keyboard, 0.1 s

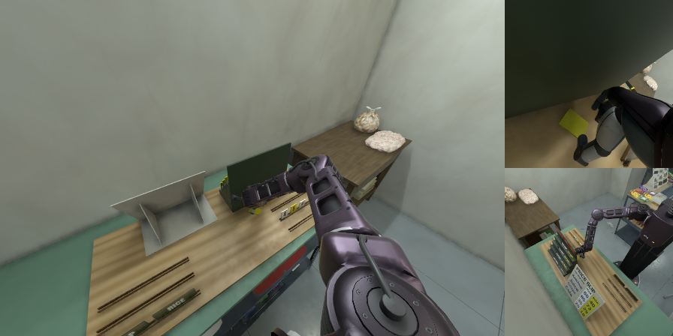R 16 639 502, -5 100 2, 41 1 91, 30, tips 13 10 91, 13 69 91, 5 36 62, -8 34 56, -18 33 50. Base. Camera 686, 0 63 78, 100 0 0

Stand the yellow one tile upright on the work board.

-
